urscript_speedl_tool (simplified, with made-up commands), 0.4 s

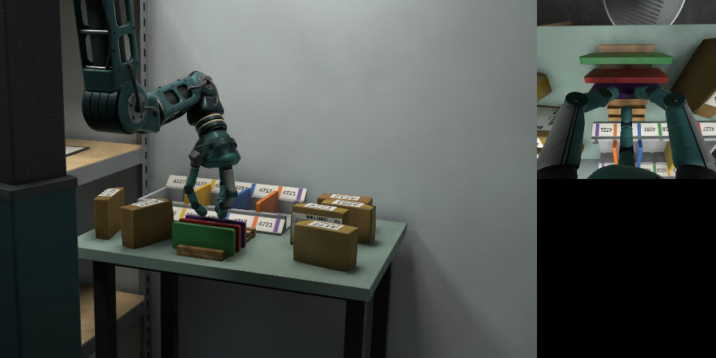R -99 373 1388, 0 100 0, -65 0 76, 28, tips 0 -22 153, 20 11 153, -19 11 152. Base. Camera 455, 1 22 98, 100 -2 0

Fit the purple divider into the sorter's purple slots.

speedl(in_tool([-0.001, 0.001, 0.044, 0.00, 0.00, 0.00]), a=5)
rq_move(206)
set_thumb([0.000, 0.000, 0.000])
set_index([0.000, 0.000, 0.000])
set_middle([0.000, 0.000, 0.000])
set_base([0.000, 0.000, 0.000])
